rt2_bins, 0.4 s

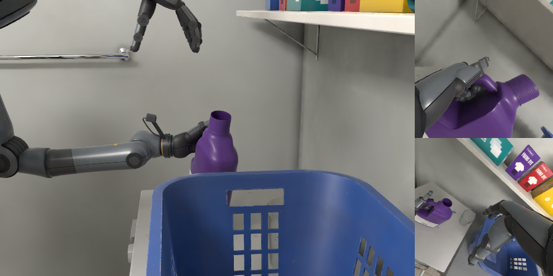R 554 -15 1358, 0 0 -100, 100 0 0, 96, tips 17 -13 122, 29 106 124, 6 107 125, -18 107 121. L 691 192 1088, 71 -71 -6, -71 -70 -10, 0, tips 67 -95 79, 24 -37 70, 6 -36 61, -13 -39 64. Camera 559 -998 1428, 8 96 -26, 100 -8 -1

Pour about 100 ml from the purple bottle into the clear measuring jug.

0 128 128 128 128 128 128 0 128 128 128 128 128 128 128 128 128 128 128 128 162 105 135 182 142 118 255 128 128 128 128 128 128 128 128 127 128 128 127
